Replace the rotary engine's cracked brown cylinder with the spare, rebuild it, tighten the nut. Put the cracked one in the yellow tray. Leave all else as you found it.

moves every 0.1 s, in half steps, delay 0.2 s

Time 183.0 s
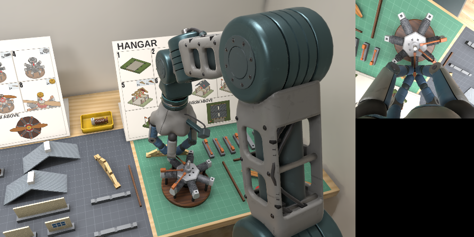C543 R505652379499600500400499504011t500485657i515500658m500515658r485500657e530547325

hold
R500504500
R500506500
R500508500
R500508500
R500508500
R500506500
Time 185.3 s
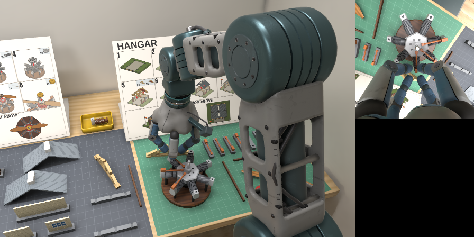C543 R507650381498600499400498506022t500479658i521500658m500521658r480500657e531547325

R591514558500522500500m500500499
R595520561500524500500
R598526563502526498500
R598528563502526498500
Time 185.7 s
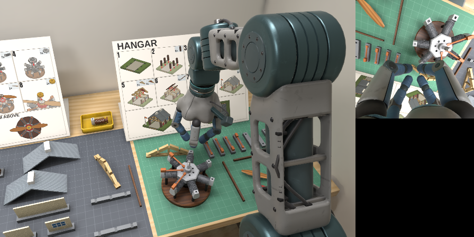C543 R524651391499600499402499520023t500479658i521500657m500521658r479500657e537549329

R595530561502524500500
R591532560502522500500
R580530551502520498500
R564528542502518498500
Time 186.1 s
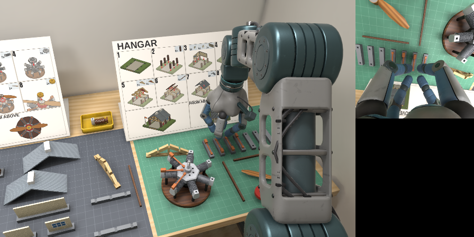C543 R544657405499600499407499537022t500479658i521500657m500521657r479500657e544557340

R543528529502512498500
R527526518502508500500
R512516508
hold
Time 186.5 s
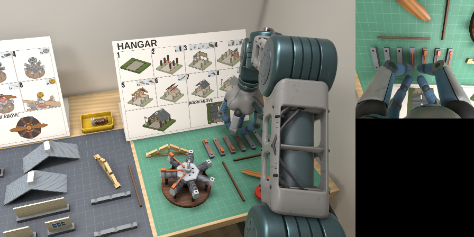C543 R557663412500600499412500547023t500479658i521500657m500521657r479500657e550566348

hold
hold
R500500500
R500506500
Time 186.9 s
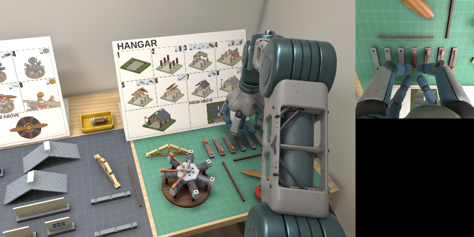C543 R557665413500600500412500548023t500479658i521500657m500521657r479500657e551568349

R500514500500504500500
R500520500
R500520500
R500516500t500505500i496500500m500496500r505500500
R500510500
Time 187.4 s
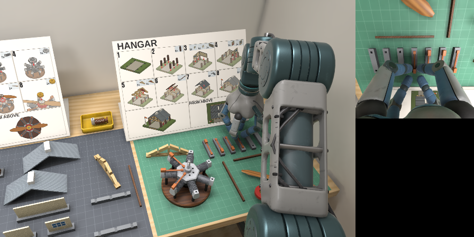C543 R558667413500600500413500550023t500479658i521500657m500521657r479500657e551569349

Rt500505500i496500500m500496500r505500500
R500500500t500505500i495500500m500496500r505500500
Rt500501500i495500500m500496500r505500500
Rt500502499i499500500m500499500r501500500
